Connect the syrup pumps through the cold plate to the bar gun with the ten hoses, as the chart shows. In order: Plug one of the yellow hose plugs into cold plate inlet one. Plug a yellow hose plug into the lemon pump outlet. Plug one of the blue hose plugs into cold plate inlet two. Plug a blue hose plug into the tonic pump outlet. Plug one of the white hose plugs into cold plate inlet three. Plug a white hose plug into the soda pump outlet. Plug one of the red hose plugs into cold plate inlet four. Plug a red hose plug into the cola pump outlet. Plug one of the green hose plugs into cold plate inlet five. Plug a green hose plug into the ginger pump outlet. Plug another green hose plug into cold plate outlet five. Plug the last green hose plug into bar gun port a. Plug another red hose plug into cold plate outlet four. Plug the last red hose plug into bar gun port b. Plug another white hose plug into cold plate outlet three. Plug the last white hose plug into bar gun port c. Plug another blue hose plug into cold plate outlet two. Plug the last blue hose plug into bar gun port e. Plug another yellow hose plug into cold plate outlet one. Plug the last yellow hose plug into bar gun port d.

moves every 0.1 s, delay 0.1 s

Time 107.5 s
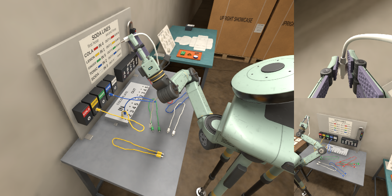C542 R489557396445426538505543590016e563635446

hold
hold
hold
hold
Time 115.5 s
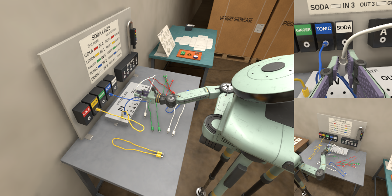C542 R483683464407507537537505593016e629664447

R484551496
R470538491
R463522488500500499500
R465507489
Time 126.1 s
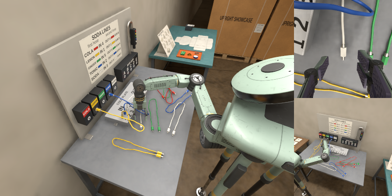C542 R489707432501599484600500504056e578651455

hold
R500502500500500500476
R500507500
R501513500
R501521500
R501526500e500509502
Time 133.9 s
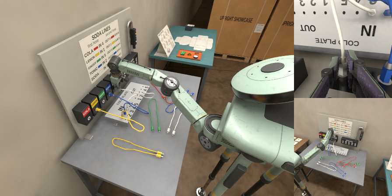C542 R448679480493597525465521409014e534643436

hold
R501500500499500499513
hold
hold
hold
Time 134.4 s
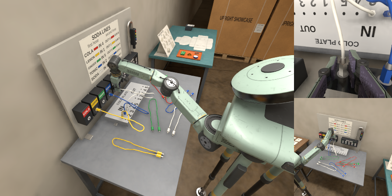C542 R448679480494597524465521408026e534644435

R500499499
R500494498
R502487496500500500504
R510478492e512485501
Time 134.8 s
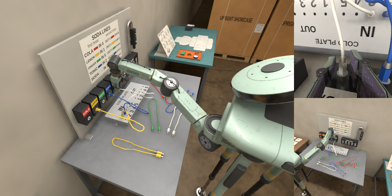C542 R448677479494597524465521408028e534643435

R520471487e525479506
R536472481e545476515
R549479477e559480521
R558487477e564492525
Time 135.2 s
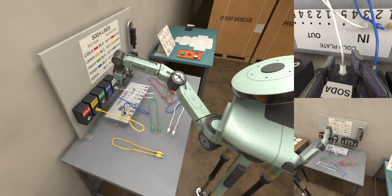C542 R462666472493597525465521409032e550633440

R562490476499499499500
R560492477498492497500
R558494478497484495500e553497508
R556496480495474492500e549503507
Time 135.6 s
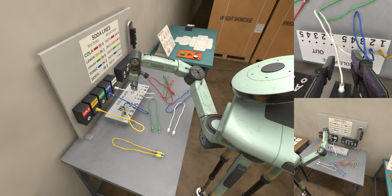C542 R487662462493597524477522405032e576632447

R556498484494465490500e545506505
R555505497494461489500e544512505
R551513511494460490500e539520507
R540521527493460491500e528528510
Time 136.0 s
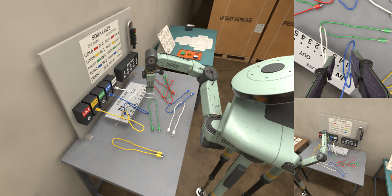C542 R509664460496599515530515406032e595637450

R530527538492459492500e520523507
R523531544492459494500e514513503
R520530545493460496500e508511503
R520529545494460497500e505510503
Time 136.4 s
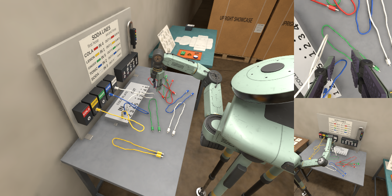C542 R519674475499600504574503432032e601643452

R519530546494460498524e499514505
R519529545493461499500e495510504
R519530545493460500500e491511505
R518532544493460501500e487512506
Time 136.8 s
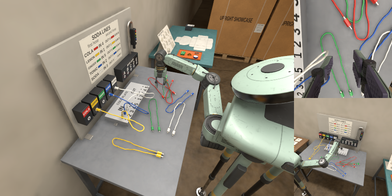C542 R527686494503600493599496484044e601648453

R516535541493462502500e484513506
R513537532495470502500e486515506
R509536522497479502500e492518505
R504528512499489501500
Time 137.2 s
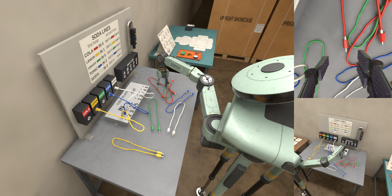C542 R533701509505599485595500532056e595654456

R501517504
R500508500
R500503500
hold
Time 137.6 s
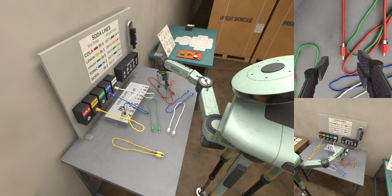C542 R534707511505599485593501538056e594658457

hold
R498505505502500500460
R496511510503499501500
R494518516505498502500
R492522520506498503500
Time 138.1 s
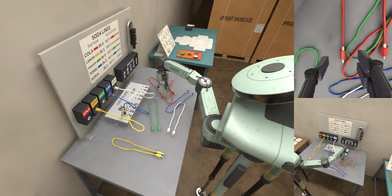C542 R532710514505599488592500539056e593661457

R492524518506498503500
R494524514506498502500e500509501
R497521509e502507500
R499515504e502507500
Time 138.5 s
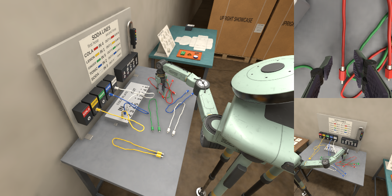C542 R530720521502600496591500541033e591665458

R500510501e502506500
R500507501e502503499
R500504500
hold
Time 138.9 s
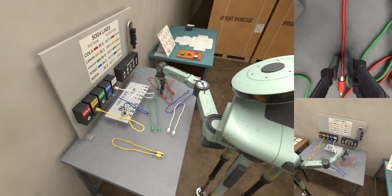C542 R530724521502600497591500541016e591667458

hold
R500501500500500501484
hold
R500500500
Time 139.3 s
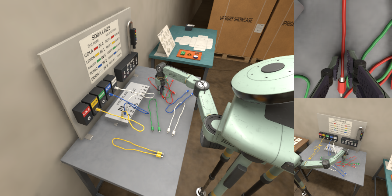C542 R530725521501600497591501541011e592667458

hold
hold
hold
hold
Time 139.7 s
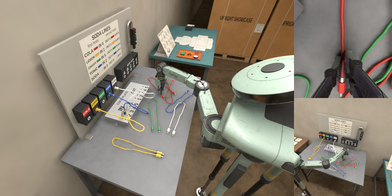C542 R530725521501600497591501541005e592667458

hold
R500497500
R500493500
R496488499
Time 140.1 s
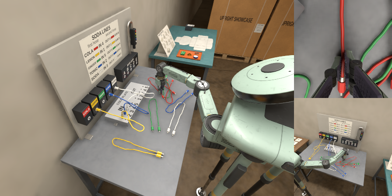C542 R530724521501600497591501541005e592667458

R489486498
R485491497
R483503497
R486511497
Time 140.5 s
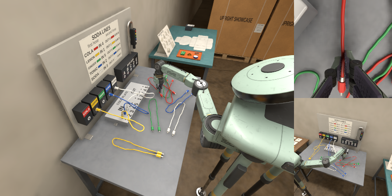C542 R525720520501600497591501541005e589665458

R493513499
R498509499
R500505500
R500502500500500500520
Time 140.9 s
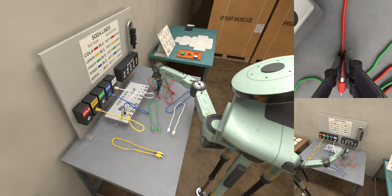C542 R522724520501600497591501541005e586668459

R500500500
hold
hold
hold
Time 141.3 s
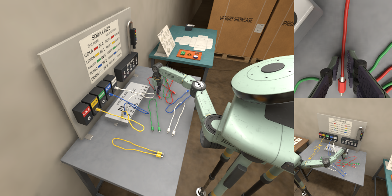C542 R522724520501600497591501541025e586668459

hold
R500496500
R500489500e499491499
R501480499499501499530
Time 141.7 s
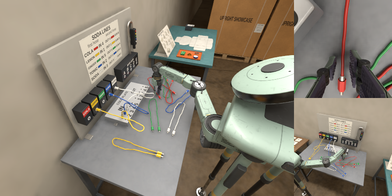C542 R522722520501600497591501541026e586666458

R502473496497501498500
R504470490495502498500
R508474481494502497500
R509480478494502497500
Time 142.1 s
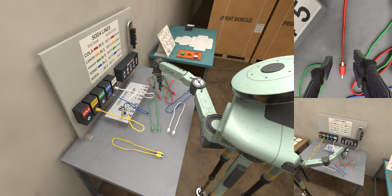C542 R523712517503600492592500539045e584662458

R508488481495502498500
R505493487e507494500
R502497494498500499500e503495498
hold
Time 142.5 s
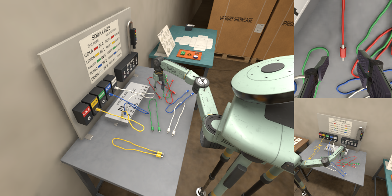C542 R526707510505599487593500538056e589659457

R500501500499500500500
hold
hold
R500506500500500500476
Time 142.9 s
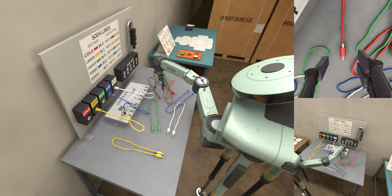C542 R526707510505599486593500538056e588658457

R500514500
R500522500
R500525500
R499525500
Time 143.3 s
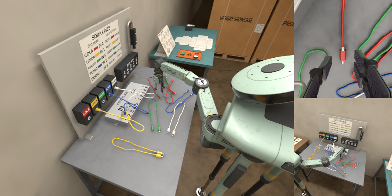C542 R526714510506599485593500538040e589661458

R499521500
R500517500e501505501
R500512501
R500508500
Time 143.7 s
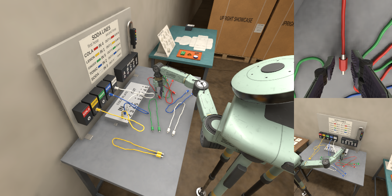C542 R526722510506599486593500538032e590666458

R500506500
R500504500
hold
R500502500500500500469
hold
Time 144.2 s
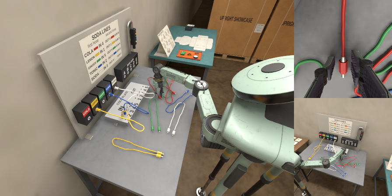C542 R526724510506599486593500538032e590667458

hold
hold
hold
hold
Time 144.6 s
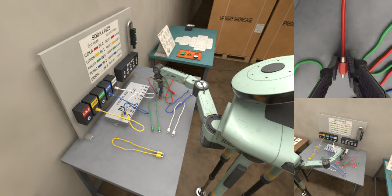C542 R526724510506599486593500538017e590667458

hold
hold
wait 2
R500496500
R499489500
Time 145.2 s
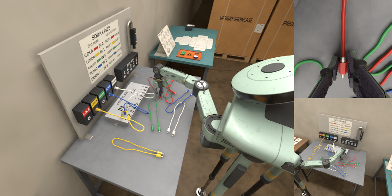C542 R526724510506599486593500538017e590667458

R499476500501499503500
R497467499503497506500
R496464498507494513500e529485495
R492467496511492519500
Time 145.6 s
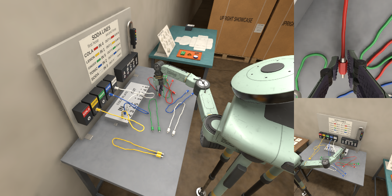C542 R526715510502599488592503539017e592663458

R490468495514490522500
R488470494515490523500
R485471493516490523500e541510490
R483472492517490522500e537513489
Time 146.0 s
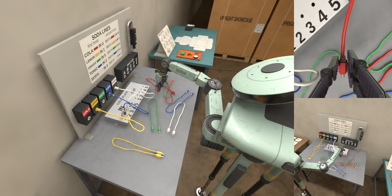C542 R522702508474596505582520553017e610662454

R480475490518491520500e530516490
R477479488519492520500e528524490
R475483486520492520500e523527491
R473486485521493519500e520529492
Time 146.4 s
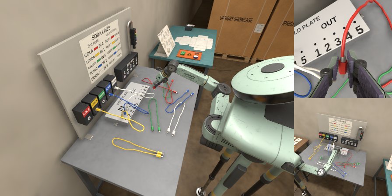C542 R513691504445580523567526569017e624669450

R472493484521494518500
R471497484522494518500
R474506485523495518500
R478512487522497517500
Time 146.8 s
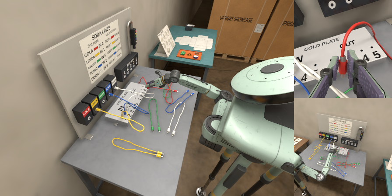C542 R502687497425553538554518582017e630682447

R487511491514498511500
R496505497505499504500
R500501500
hold
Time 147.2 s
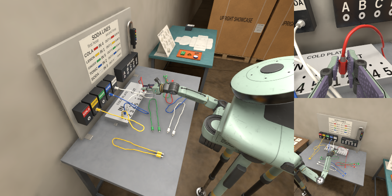C542 R496691493416531544549509587017e631698444

hold
R500500500
Re505488500
Re508467502
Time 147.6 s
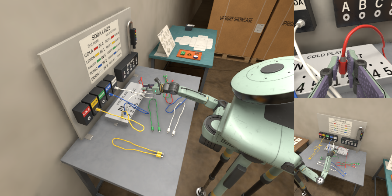C542 R496691493416532544549509587017e631696444

Re512451502
Re510448501
Re506450500
Re501453499
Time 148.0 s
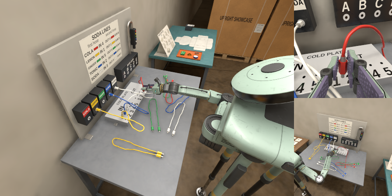C542 R496691493416532545549509587017e635676444

Re499457498
Re497459497
Re495465497
Re493468497
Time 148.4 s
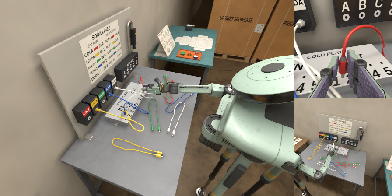C542 R496691493416532544549509587017e634663444

Re495471496
Re494474496
Re494477496
Re495483497
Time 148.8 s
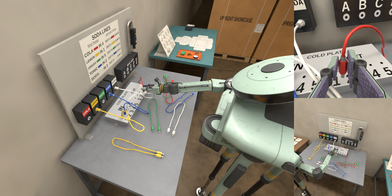C542 R496691493416532544549509587017e631648442

hold
hold
hold
R499511500507500505500e509542508
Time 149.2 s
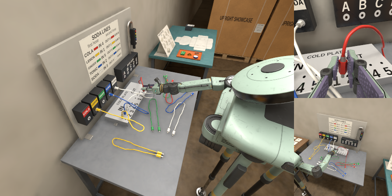C542 R496691493416532544549509587017e630646441

R497522499514500510500e516582511
R488528490514500510500
R475529476
R463521464
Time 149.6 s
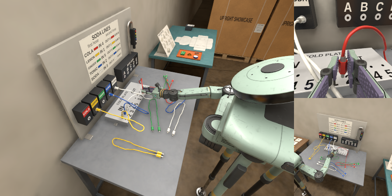C542 R494698492414517548548501587017e634671445

R457511458
R460503461
R466500466
R474499474
